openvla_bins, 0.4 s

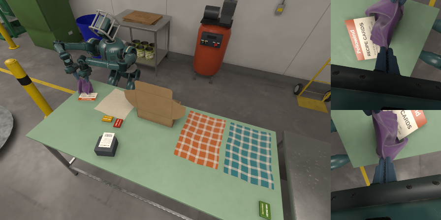R -783 -288 1460, 14 71 69, -35 68 -64, 2. L -688 -261 1438, -18 62 76, 36 -68 64, 3. Base. Camera 1857, 2 -68 -74

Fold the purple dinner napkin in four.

140 116 162 128 128 128 10 140 116 161 129 128 128 12 128 128 128
